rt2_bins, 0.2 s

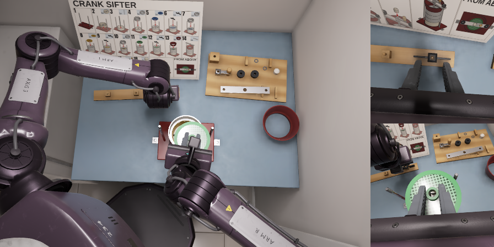R 394 93 267, 55 45 -71, 63 -78 -1, 20. L 457 310 81, 26 31 -91, 77 -64 0, 36. Base. Camera 272 -22 1109, 16 18 -97, 75 -66 0

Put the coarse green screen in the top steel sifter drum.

0 135 151 125 128 128 128 255 128 128 128 128 128 128 173 128 128 128
